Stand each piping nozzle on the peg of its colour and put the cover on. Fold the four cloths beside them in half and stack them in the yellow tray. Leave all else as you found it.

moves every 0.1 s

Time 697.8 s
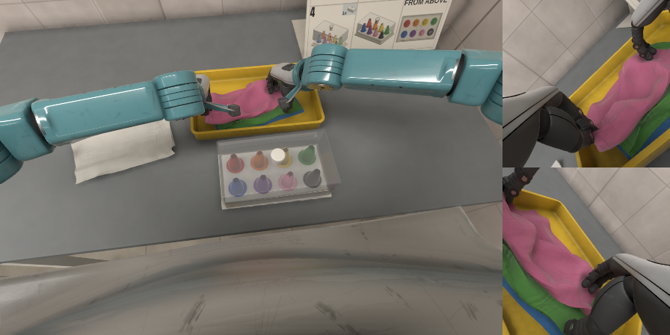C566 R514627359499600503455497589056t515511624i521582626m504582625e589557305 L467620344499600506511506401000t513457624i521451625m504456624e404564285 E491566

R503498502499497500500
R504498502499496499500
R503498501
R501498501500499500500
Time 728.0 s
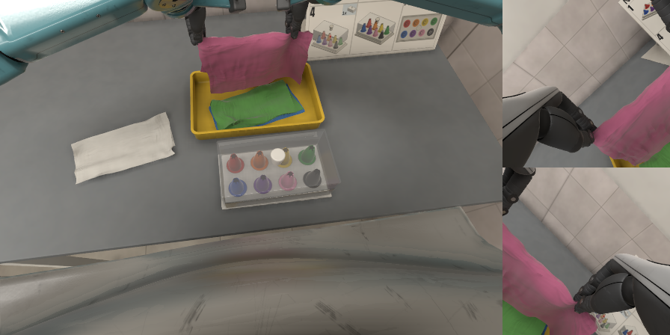C566 R516581365498599510480490597000t513541626i522549625m504550627e591540309 L469581359498600509515510402000t513457624i521451625m504456624e409544294 E491566

B500501500
B500505500
B500514500
B500526499
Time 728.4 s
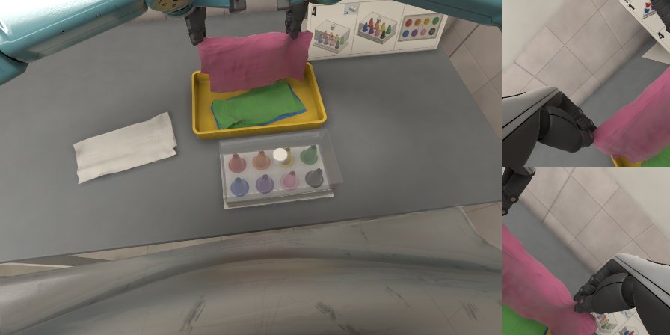C566 R516581365497599510480490597000t513541626i522549625m504550627e590540309 L469581359498600509515510402000t513457624i521451625m504456624e408544294 E491566

B500536499
B500545499
B500553499
B500558499
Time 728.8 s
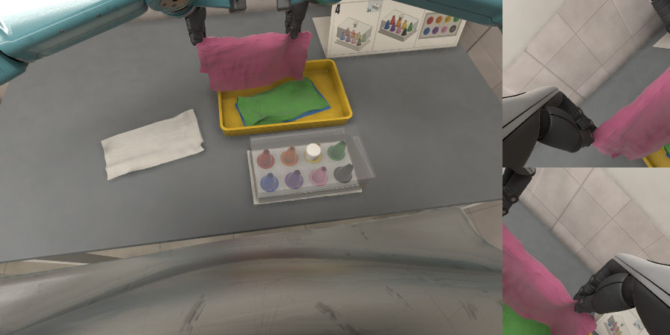C566 R516581365497599510480490597000t513541626i522549625m504550627e590540309 L469581359498600509515510402000t513457624i521451625m504456624e409544294 E491566

B500562499
B500564498
B500564498
B500562499
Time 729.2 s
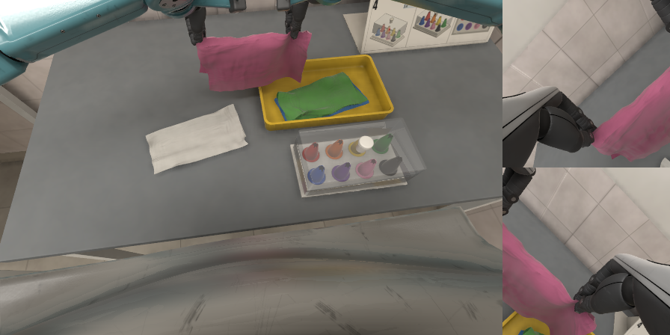C566 R516581365498599510480490597000t513541626i522549625m504550627e591540309 L469581359498600509515510402000t513457624i521451625m504456624e409544295 E491566

B500559499
B500553499
B500546499
B500537499
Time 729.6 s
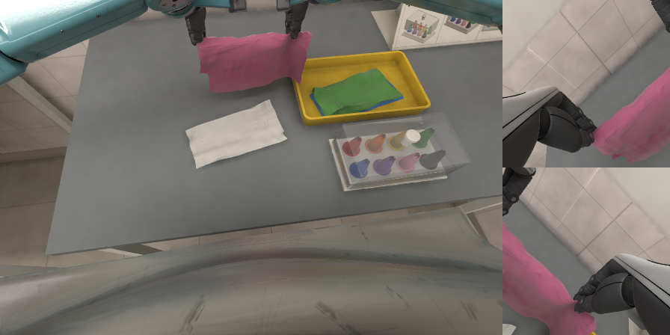C566 R516581365498599510480490597000t513541626i522549625m504550627e591540309 L469581359498600509515510402000t513457624i521451625m504456624e409544295 E491566

B500527499
B500517500
hold
hold
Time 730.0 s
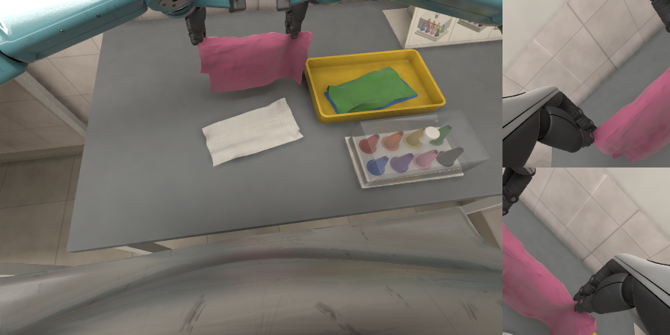C566 R516581365498599510480490598000t513541626i522549625m504550627e591540309 L469581359498600509515510402000t513457624i521451625m504456624e410544295 E491566

hold
hold
hold
hold
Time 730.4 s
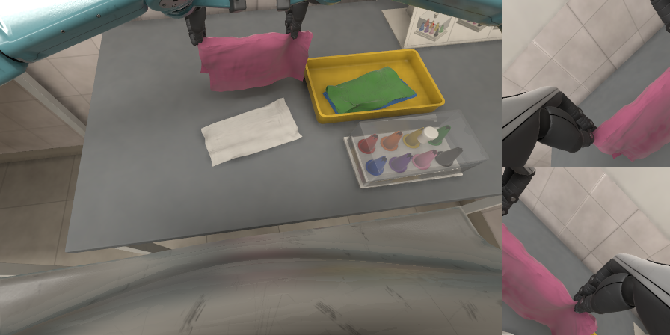C566 R516581365498599510480490597000t513541626i522549625m504550627e591540309 L469581359498600509515510402000t513457624i521451625m504456624e409544294 E491566

hold
hold
hold
hold
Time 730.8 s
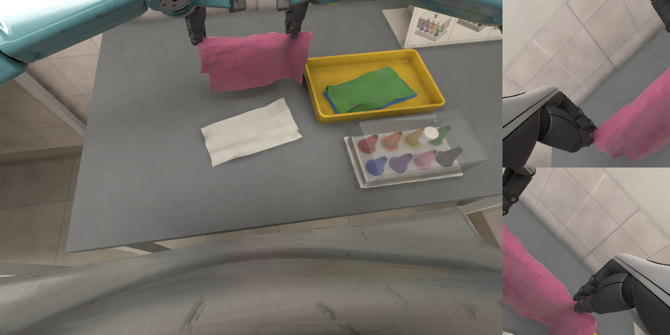C566 R516581365498599510480490597000t513541626i522549625m504550627e591540309 L469581359498600509515510402000t513457624i521451625m504456624e409544294 E491566

hold
hold
hold
hold
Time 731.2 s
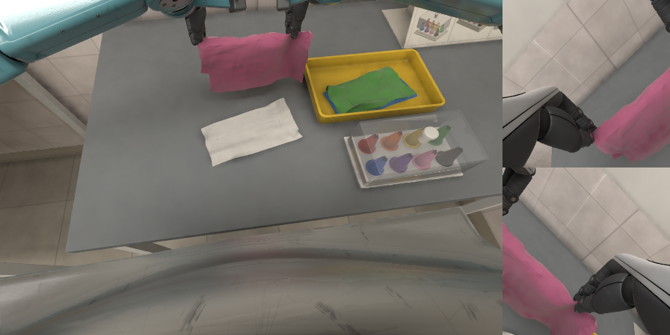C566 R516581365498599510480490598000t513541626i522549625m504550627e591540309 L469581359498600509515510402000t513457624i521451625m504456624e409544294 E491566

hold
hold
hold
R495501500500499500500 L495501499500499500500
R489502501500498500500 L489502498500498500500
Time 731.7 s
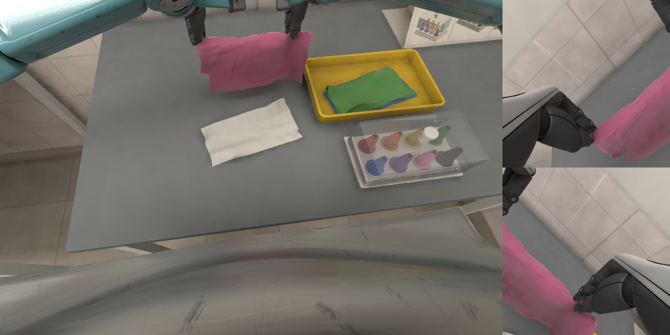C566 R515581365497599510480490597000t513541626i522549625m504550627e590540309 L468581359498600509515510402000t513457624i521451625m504456624e408544294 E491566

R483504502499497500500 L483504496499497500500
R480505502499497499500 L480505495499497500500
R479505501499497499500 L479505495499497499500
R478505501499497500500 L478505495499496499500
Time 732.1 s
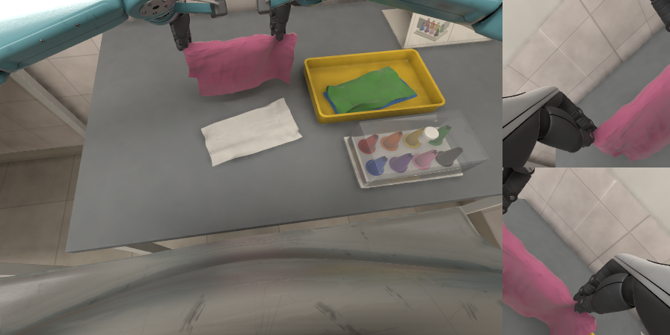C566 R508583366498600508475491597000t513541626i522549625m504550627e584541312 L460583357498600508519509402000t513457624i521451625m504456624e403546291 E491566

R478505502499496500500 L478505495499496500500
R478505502499496500500 L479505495499496500500
R478505502499496500500 L478505496498496500500
R479505502499497500500 L478505496498496500500e485498491
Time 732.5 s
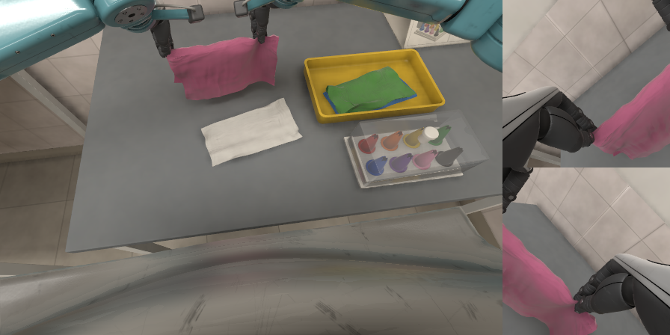C566 R498585366498600506470493595000t513541626i522549625m504550627e576543315 L451585355498600506525507404000t513457624i521451625m504456624e397547288 E491566

R479505502499497500500 L478505495499496500500
R479505501500496500500e482499505 L479505494499497500500
R480507500499496499500 L483508492498497500500
R483508498499497499500 L488511490498497499500
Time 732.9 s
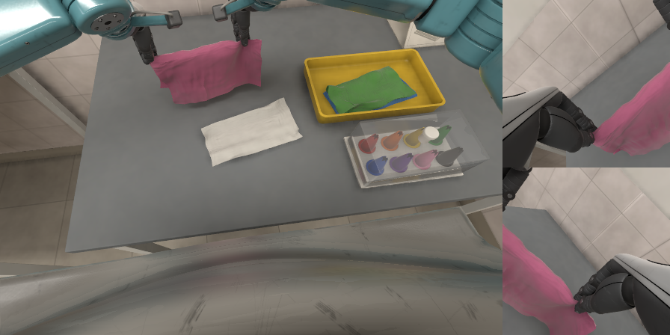C566 R489587367498600505465495594000t513541626i522549625m504550627e568543317 L442588352498600504530505405000t513457624i521451625m504456624e391547284 E491566

R491511492498498499500 L496514487497498499500
R499515487497499499500 L502515486497500499500
R503517488 L503517492
R502518493498500500500 L500519499498500500500
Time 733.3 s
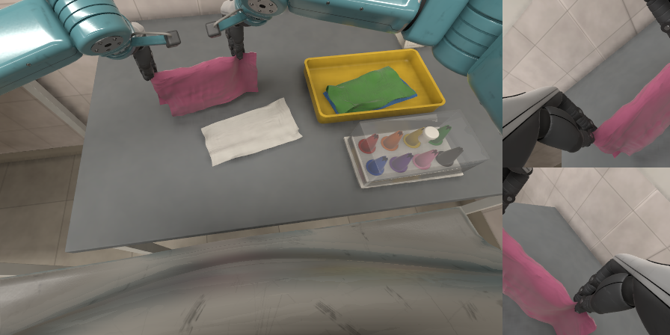C566 R487593363500600502463498593000t513541626i522549625m504550627e567546317 L442594347500600501531501405000t513457624i521451625m504456624e389551281 E491566

R499516502 L497516509499500500500
R496514512 L495511516501500500500
R494510518501500500500 L494508520502500500500
R494508519502500501500 L493507520503500501500e505499504
